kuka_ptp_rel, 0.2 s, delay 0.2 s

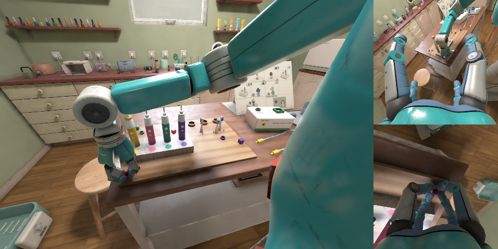R joints 51 30 -68 91 58 -84 42, 416 -123 31, 0 0 -100, 91 42 0, 14, tips 0 -13 122, 13 0 123, 0 14 123, -14 0 123. L joints 33 50 -2 121 -73 74 -89, 398 173 420, 14 -91 -40, -86 -31 40, 126, tips 0 73 123, 73 0 123, 0 -73 123, -73 0 123. Torso joints 535. Base. Head -49 33. Camera 135 -67 349, 55 -63 -55, -75 -66 0

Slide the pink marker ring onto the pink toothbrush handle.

R: PTP_REL {A1 2.34, A2 2.75, A3 2.61, A4 5.21, A5 3.54, A6 -4.18, A7 1.92}
R: GRIP(0.1)
